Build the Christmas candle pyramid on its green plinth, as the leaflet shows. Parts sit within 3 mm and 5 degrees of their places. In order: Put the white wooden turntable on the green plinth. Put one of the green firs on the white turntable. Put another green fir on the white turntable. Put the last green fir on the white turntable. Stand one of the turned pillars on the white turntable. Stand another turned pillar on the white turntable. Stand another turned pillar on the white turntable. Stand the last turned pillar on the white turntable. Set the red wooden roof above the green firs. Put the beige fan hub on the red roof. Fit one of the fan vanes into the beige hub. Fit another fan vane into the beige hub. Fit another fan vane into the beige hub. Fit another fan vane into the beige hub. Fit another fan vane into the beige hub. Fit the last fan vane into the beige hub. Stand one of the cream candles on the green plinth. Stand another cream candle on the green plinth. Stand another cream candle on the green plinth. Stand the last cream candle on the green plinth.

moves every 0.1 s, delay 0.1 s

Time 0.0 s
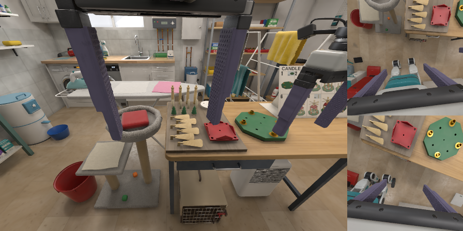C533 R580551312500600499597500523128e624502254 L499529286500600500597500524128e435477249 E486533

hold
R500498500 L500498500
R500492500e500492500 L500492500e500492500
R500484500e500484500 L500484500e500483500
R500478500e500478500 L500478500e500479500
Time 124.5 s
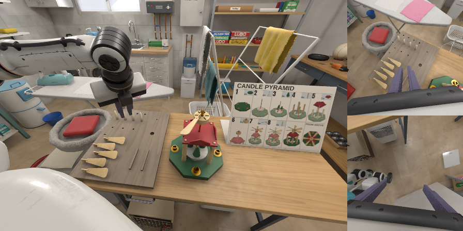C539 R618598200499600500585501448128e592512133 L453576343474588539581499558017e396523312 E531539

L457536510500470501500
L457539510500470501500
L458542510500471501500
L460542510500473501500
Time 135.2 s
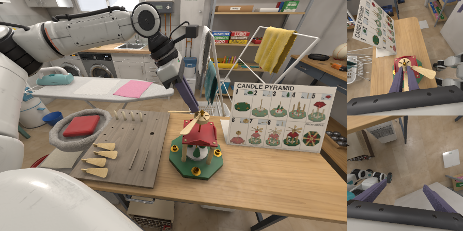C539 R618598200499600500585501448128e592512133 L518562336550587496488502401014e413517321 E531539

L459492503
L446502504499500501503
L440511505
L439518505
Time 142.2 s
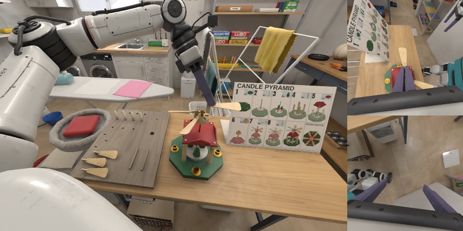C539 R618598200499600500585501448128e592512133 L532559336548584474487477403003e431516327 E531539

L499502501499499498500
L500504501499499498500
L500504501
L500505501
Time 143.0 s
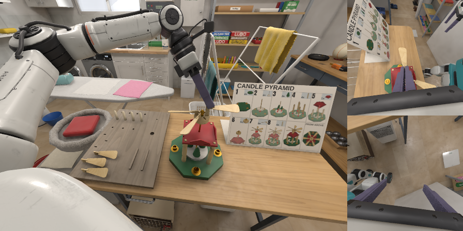C539 R618598200499600500585501448128e592512133 L532562336550583474488477404003e429518327 E531539

L500502499506500499500
L500500497509500499500
L500500496510500499500
L500502497510500499500
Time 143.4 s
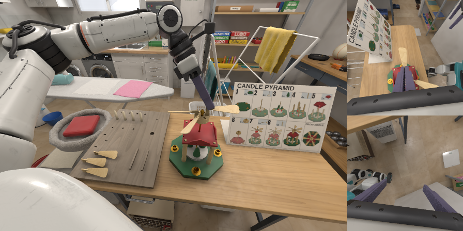C539 R618598200499600500585501448128e592512133 L532562336551584482487487402003e427518327 E531539

L500502498509499499500
L499502498509499499500
L499503498507500499500
L500504499
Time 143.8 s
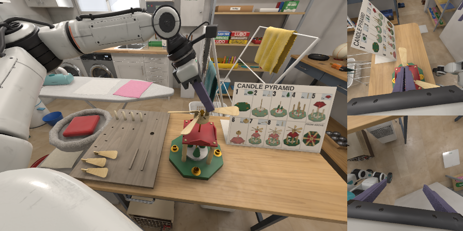C539 R618598200499600500585501448128e592512133 L531563335553585495488501401003e423516325 E531539

L501505500
L501504500
L500503500
hold
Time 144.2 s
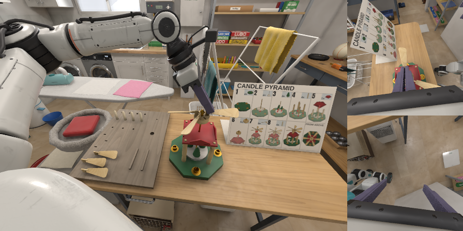C539 R618598200499600500585501448128e592512133 L532565335553585495488502401003e423517325 E531539

hold
hold
L500501500500500500511
hold
hold
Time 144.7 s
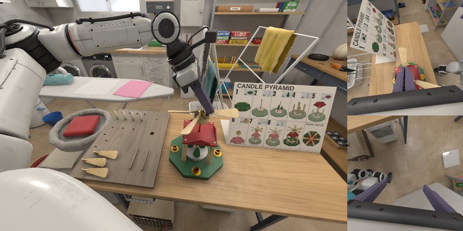C539 R618598200499600500585501448128e592512133 L532565335553585495488502401003e422517325 E531539

hold
hold
hold
hold
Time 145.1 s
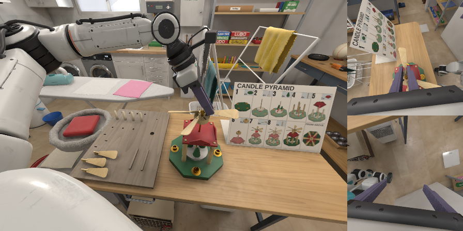C539 R618598200499600500585501448128e592512133 L532566335553585495488502401014e422517325 E531539

hold
L495492500e496495497
L489484501
L482480501
L475479501
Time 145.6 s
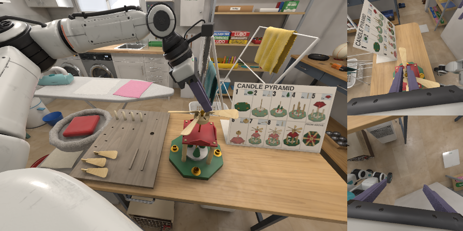C539 R618598200499600500585501448128e592512133 L528561335553585495488502401014e421516324 E531539

L462485501
L449493501500500501503
L442504500e457518479
L441512499e457522475
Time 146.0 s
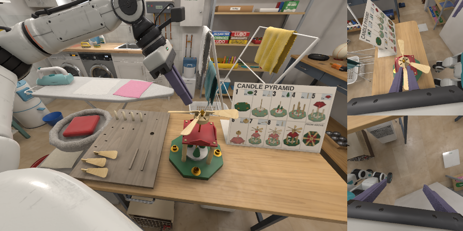C539 R618598200499600500585501448128e592512133 L510556335553585496488502401014e408519319 E531539

L442519499499500502500
L443523499499500502503
L445526499
L445529498500501502500
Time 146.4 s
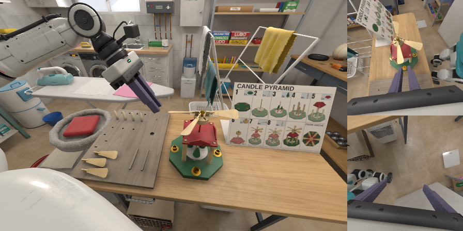C539 R618599200499600500585501448128e592512133 L485564335552585496489502401017e389531307 E531539

L446531498500501503500
L447532498e480527464
L449533498499500502500e484527465
L449533499e488524466
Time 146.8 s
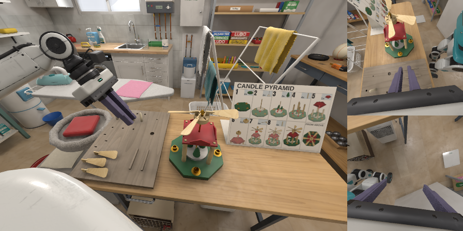C539 R618598200499600500585501448128e592512133 L461578334551586495488501401017e377544290 E531539

L450534498500500502500e490520465
L451536498e492518465
L452537498500499502500
L453537498499499502500
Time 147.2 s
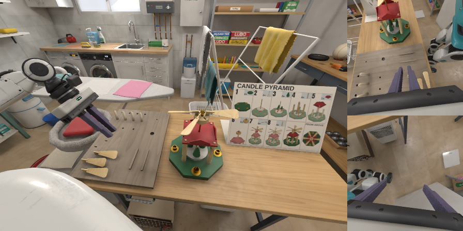C539 R618598200499600500585501448128e592512133 L439593333550587495488501401017e373554274 E531539

L455536498
L460534499e499507482
L470527499e500506488
L481518499e500503493
